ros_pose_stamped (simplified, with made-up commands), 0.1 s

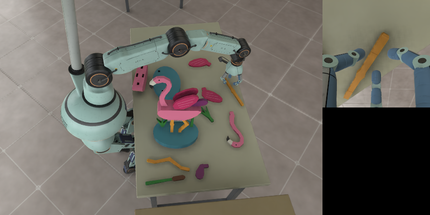R 637 -160 33, -1 1 -100, 99 -10 -1, 44, tips 0 -30 147, 26 15 147, -26 15 147. Base. Camera -127 -827 1201, 24 49 -84, 89 -45 -1
pose: {position: {x: 0.6375, y: -0.1602, z: 0.0326}, orientation: {x: -0.743, y: -0.669, z: 0.000, w: 0.007}}
gripper: {position: 0.0441}
thumb: {thumb_x: 0.0000, thumb_y: -0.0297, thumb_z: 0.1467}
index: {index_x: 0.0261, index_y: 0.0152, index_z: 0.1468}
middle: {middle_x: -0.0261, middle_y: 0.0152, middle_z: 0.1468}
base: {forward: 0.0000, left: 0.0000, turn_left: 0.000}

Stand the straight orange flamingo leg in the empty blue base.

pose: {position: {x: 0.6384, y: -0.1573, z: 0.0221}, orientation: {x: -0.743, y: -0.669, z: 0.003, w: 0.005}}
gripper: {position: 0.0445}
thumb: {thumb_x: 0.0000, thumb_y: -0.0298, thumb_z: 0.1467}
index: {index_x: 0.0264, index_y: 0.0154, index_z: 0.1469}
middle: {middle_x: -0.0264, middle_y: 0.0154, middle_z: 0.1469}
